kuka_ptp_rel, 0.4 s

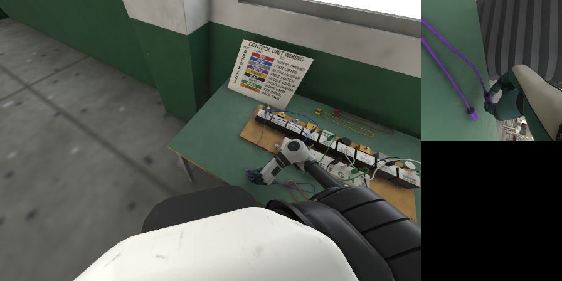R joints -21 48 90 -80 89 6, 222 -252 34, 35 59 -73, -85 53 2, 1, tips 14 37 124, 15 61 125, 7 45 63, -10 42 56, -22 41 51. Torso joints 362. Base. Head -12 57. Camera 70 -20 688, 50 -11 -86, -21 -98 0

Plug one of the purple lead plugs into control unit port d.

PTP_REL {A1 -4.25, A2 7.05, A3 -0.07, A4 13.56, A5 -4.48, A6 9.64}
GRIP(0.0)
SET_thumb({thumb_x 0.0, thumb_y 3.8, thumb_z -1.3})
SET_index({index_x -0.2, index_y -1.1, index_z -0.8})
SET_middle({middle_x 0.0, middle_y 0.2, middle_z 1.3})
